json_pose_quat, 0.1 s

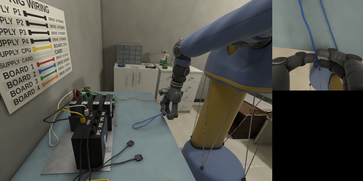R 239 -665 837, 1 -9 -100, -99 -10 0, 1, tips 0 -14 158, 15 6 158, -15 13 161. Base. Camera 787 -902 1231, -91 9 -41, 7 100 7
{"arm": {"position": [0.239, -0.665, 0.837], "rotation": [0.028, 0.742, -0.668, 0.035], "gripper": 0.001, "thumb": [0.000, -0.014, 0.158], "index": [0.015, 0.006, 0.158], "middle": [-0.015, 0.013, 0.161]}, "base": [0.000, 0.000, 0.000]}

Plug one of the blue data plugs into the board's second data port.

{"arm": {"position": [0.240, -0.667, 0.841], "gripper": 0.000, "thumb": [0.000, -0.011, 0.157], "index": [0.015, 0.006, 0.159], "middle": [-0.015, 0.006, 0.158]}}
